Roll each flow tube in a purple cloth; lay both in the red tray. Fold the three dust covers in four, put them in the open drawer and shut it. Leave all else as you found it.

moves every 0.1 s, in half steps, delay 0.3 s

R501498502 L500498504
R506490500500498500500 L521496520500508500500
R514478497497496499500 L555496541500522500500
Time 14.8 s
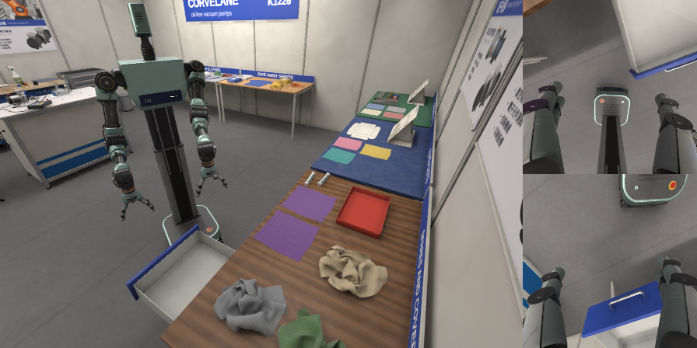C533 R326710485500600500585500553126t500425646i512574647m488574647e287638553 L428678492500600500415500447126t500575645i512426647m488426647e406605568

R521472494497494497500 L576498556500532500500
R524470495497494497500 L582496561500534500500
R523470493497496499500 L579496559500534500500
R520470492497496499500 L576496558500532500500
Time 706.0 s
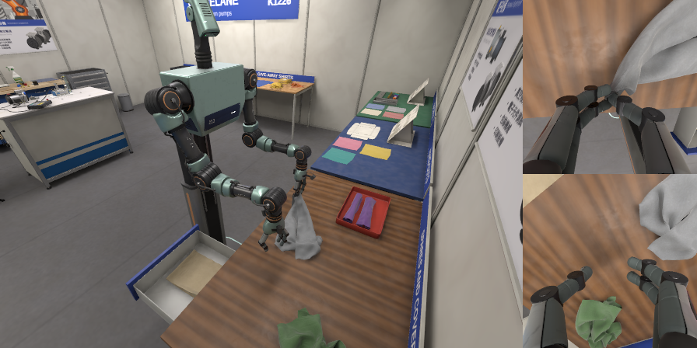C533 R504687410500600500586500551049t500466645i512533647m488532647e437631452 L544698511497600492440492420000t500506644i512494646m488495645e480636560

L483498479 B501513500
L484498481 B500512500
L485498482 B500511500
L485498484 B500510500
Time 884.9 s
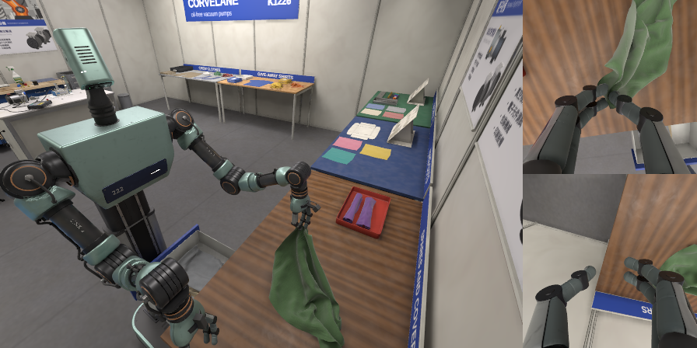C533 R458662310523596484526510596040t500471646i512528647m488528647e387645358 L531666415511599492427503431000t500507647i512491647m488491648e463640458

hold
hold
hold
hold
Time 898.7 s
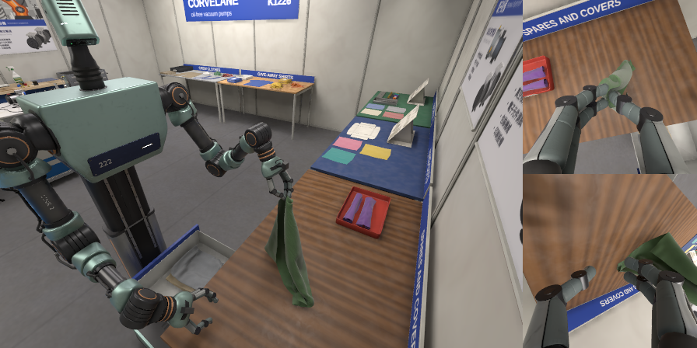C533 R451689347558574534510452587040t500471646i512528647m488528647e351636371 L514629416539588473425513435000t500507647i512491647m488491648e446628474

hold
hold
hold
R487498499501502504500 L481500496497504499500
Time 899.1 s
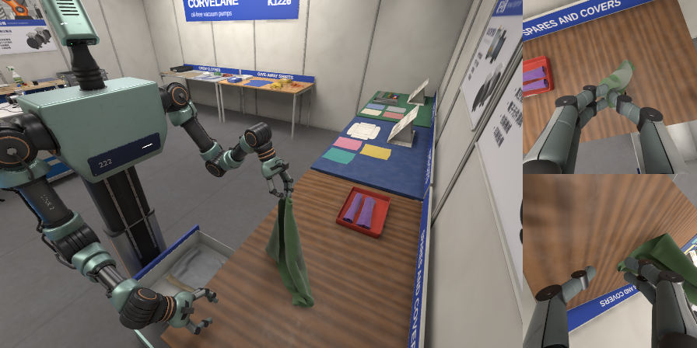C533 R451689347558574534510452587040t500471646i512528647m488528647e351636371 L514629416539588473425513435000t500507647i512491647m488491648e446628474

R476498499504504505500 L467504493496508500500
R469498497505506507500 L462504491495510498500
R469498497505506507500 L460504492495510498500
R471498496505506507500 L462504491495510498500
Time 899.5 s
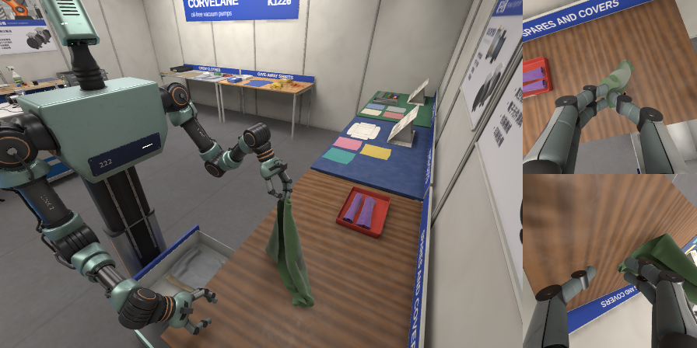C533 R449689347557575534511452587040t500471646i512528647m488528647e351636371 L512630416538588471424512436000t500507647i512491647m488491648e445629474

R473498498503508507500 L465506492495510498500
R471500498503508507500 L465508492495510498500
R471498498505506507500 L465506492496510500500
R471498496505506507500 L465504492496510500500
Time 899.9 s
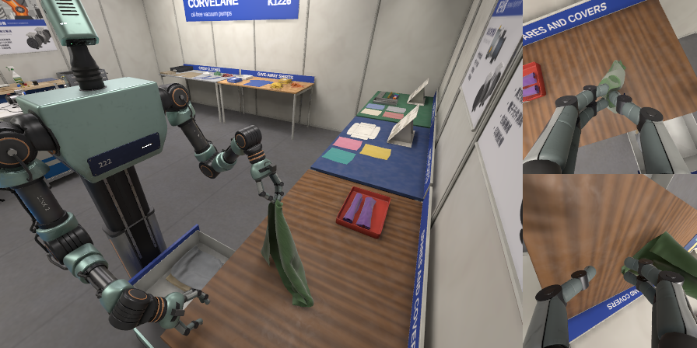C533 R443689346555576534518449584040t500471646i512528647m488528647e346636371 L504631414538586465420512442000t500507647i512491647m488491648e438631476

R471500496504506505500 L465506492495510498500
R473500496504506505500 L462504491494510500500
R475498497502506506500 L463504493494508502500
R475500497502504506500 L463504493494508502500
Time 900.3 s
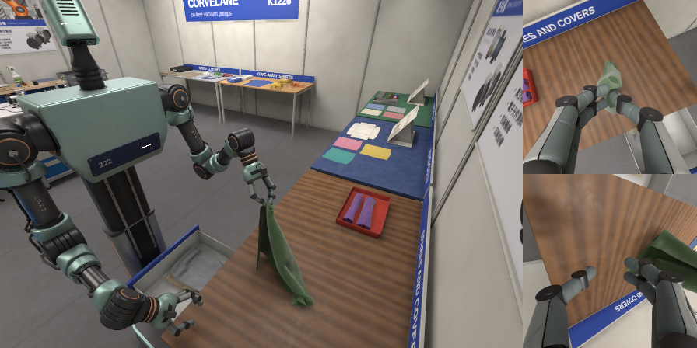C533 R437689345552578534525448582040t500471646i512528647m488528647e342637371 L496633411536584459415510448000t500507647i512492647m488492648e431634477

R473502498502504506500 L463504493493510503500
R473500496504506505500 L463504493492510501500
R473500498504506505500 L461504494493510503500
R473502498502506506500 L461504494493510503500
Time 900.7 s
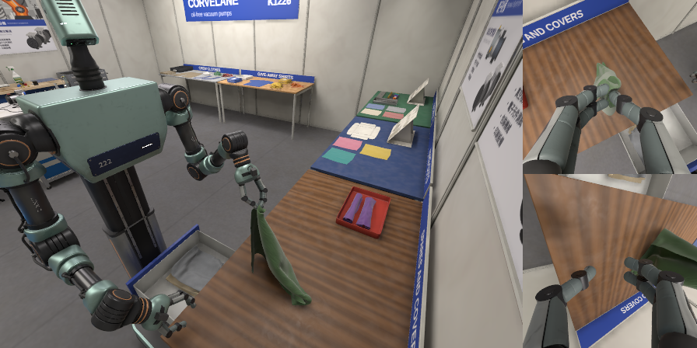C533 R431689344550580534531447579040t500471646i512528647m488528647e337636370 L488634409532583453412507453000t500507647i512492647m488492648e424635477

R475502497502506506500 L463504493494508502500
R474500495502506506500 L463504493494508502500
R474500495502504506500 L465504492494508502500
R484500498 L477502496496506501500
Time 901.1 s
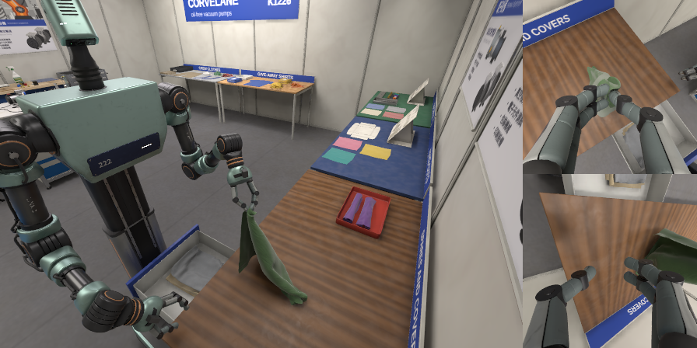C533 R426690343549581533537447577040t500471646i512528647m488528647e332636368 L480635408527580447409504459000t500508647i512492647m488492648e417636480

hold
Lt500470481
hold
hold
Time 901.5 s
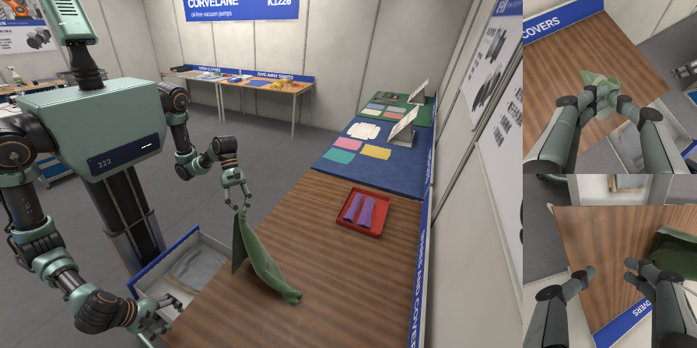C533 R422690342547582533540447575040t500471646i512528647m488528647e329635367 L474636406523579443407501463000t500508647i512492647m488492648e410636479

hold
hold
hold
hold
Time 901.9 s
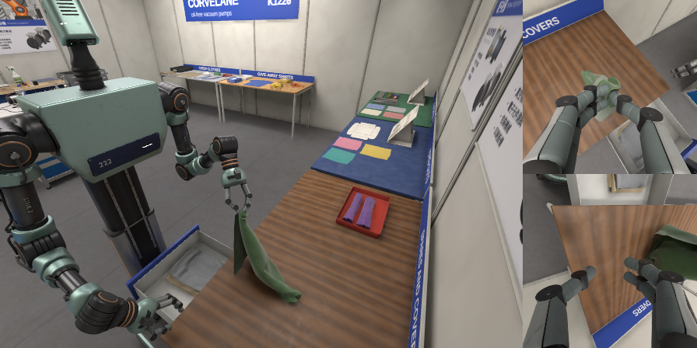C533 R422690342547582533540447575040t500471646i512528647m488528647e329635367 L475636406523579443407501464000t500508647i512492647m488492648e410636479

hold
hold
hold
hold
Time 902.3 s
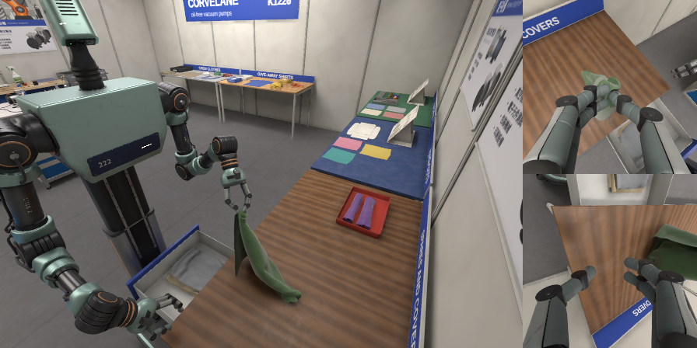C533 R422690342547582533540447575040t500471646i512528647m488528647e329635367 L474636406523579443407501464000t500508647i512492647m488492648e410636479

hold
hold
hold
hold
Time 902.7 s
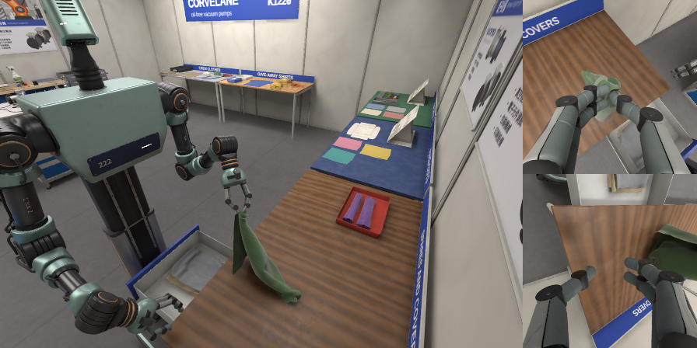C533 R422690342547582533540447575040t500471646i512528647m488528647e329635367 L474636406523579443407501464000t500508647i512492647m488492648e410636479

hold
hold
hold
hold
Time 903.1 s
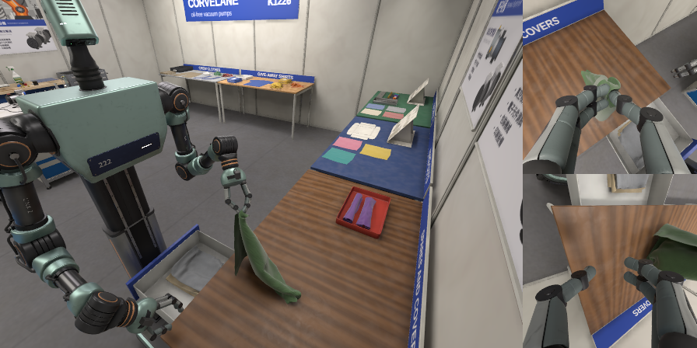C533 R422690342547582533540447575040t500471646i512528647m488528647e329635367 L474636406523579443407501464000t500508647i512492647m488492648e410636479

hold
L502510499499500498500
L504520499501498497500
L504526500504498499500
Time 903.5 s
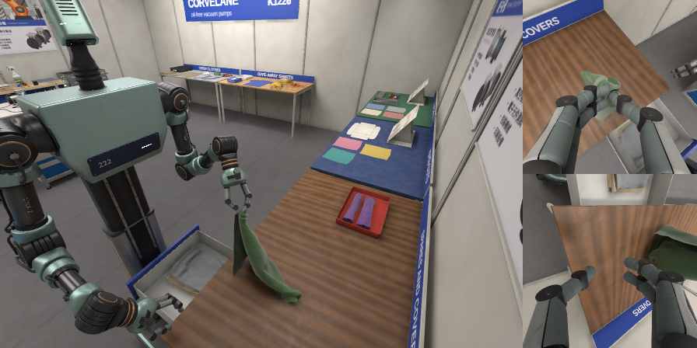C533 R422690342547582533540447575040t500471646i512528647m488528647e329635367 L474636406523579443407501464000t500508647i512492647m488492648e410636479

L508526499504500499500
L516526498504500499500
L525526497506498498500
L527526498507498497500
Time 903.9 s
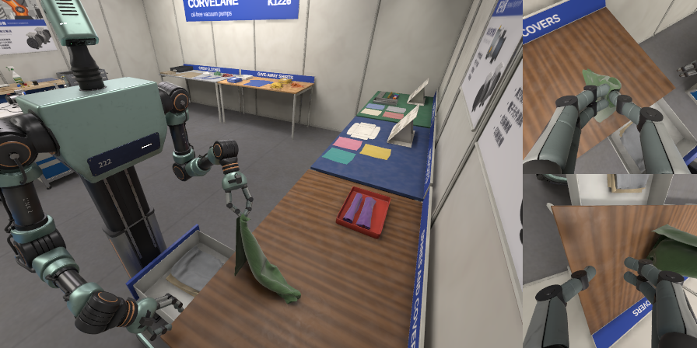C533 R422690342547582533540447575040t500471646i512528647m488528647e329635367 L476641406525580445407503463000t500508647i512492647m488492648e407636478

L526526496507498497500
L526524496506498500500
L526526496506498500500
L527526498507498497500
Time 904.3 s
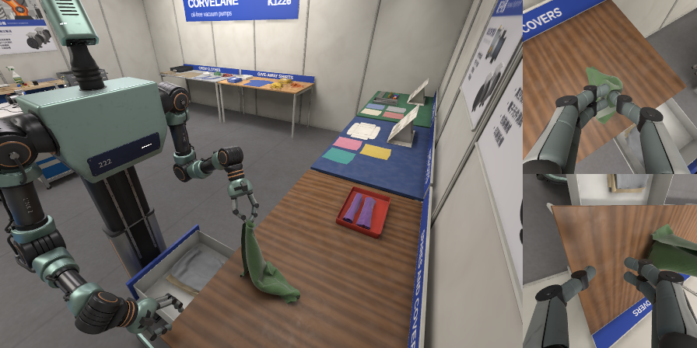C533 R422690342547582533540447575040t500471646i512528647m488528647e329635367 L481647405526582449408506462000t500508647i512492647m488492648e409637476

L527526498507498497500
L527526498506500498500
L529526497506500498500
L527526498506498500500
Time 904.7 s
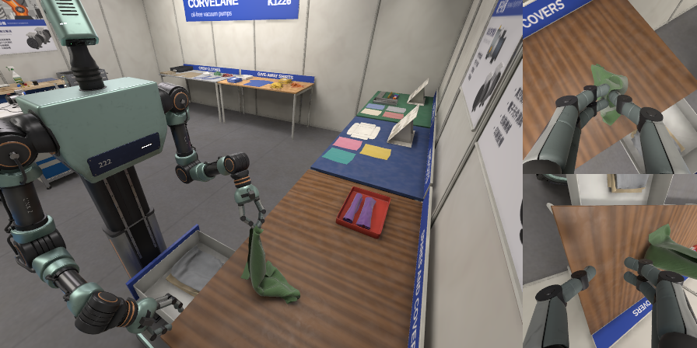C533 R422690342547582533540447575040t500471646i512528647m488528647e329635367 L488653404528584453408509461000t500508647i512492647m488492648e412637473

L527526498506498500500
L525524503506498500500
L524524512504496500500
L524524517505496502500
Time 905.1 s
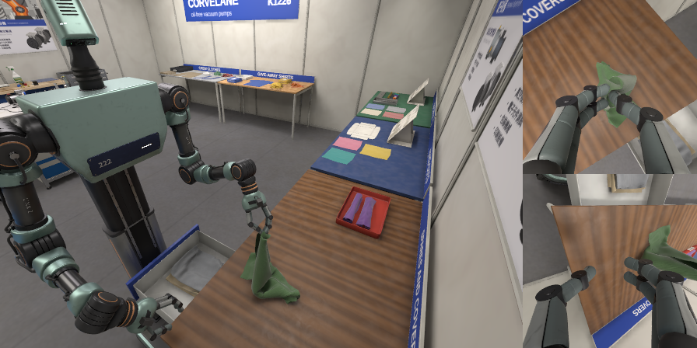C533 R422690342547582533540447575040t500471646i512528647m488528647e329635367 L494660403528586458408511461000t500508647i512492647m488492648e416636471

L524524517505498502500t500471482
L523524515503498503500
L523524515503498503500
L523524515503498503500
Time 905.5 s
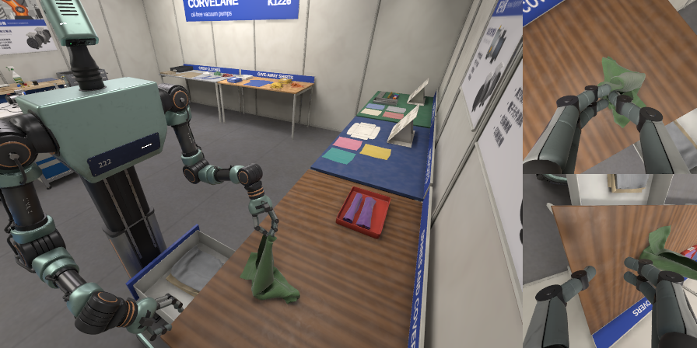C533 R422690342547582533540447575040t500471646i512528647m488528647e328635367 L500666405528588462409512460000t500507647i512494646m488492648e421636472

L524524517505496502500
L523522515505496502500
L523524515503498503500
L523524515503498503500
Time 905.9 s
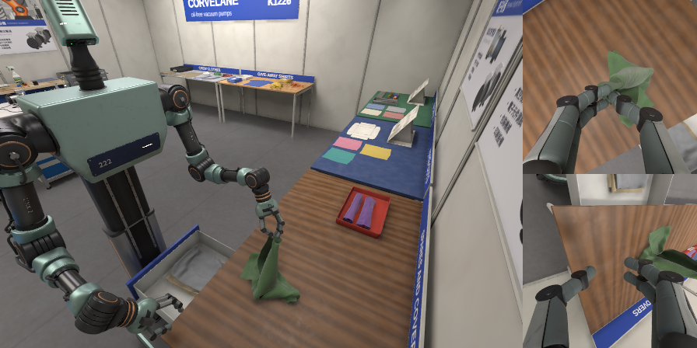C533 R422690342547582533540447575040t500471646i512528647m488528647e328635367 L506672408527590465410511459000t500507647i512494646m488492648e426635474

L523524515505496502500
L523522515
L521520515503498501500
L513512510
